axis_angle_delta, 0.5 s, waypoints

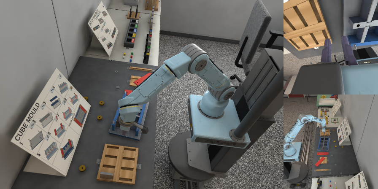R 562 320 112, 7 0 -100, -7 -100 0, 22. Base. Camera 511 857 928, -1 -70 -71, -99 -8 10

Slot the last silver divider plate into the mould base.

position: 4.2 18.6 -1.7; rotation: -0.03 -0.69 0.72 5.3
base: 0.0 0.0 0.0
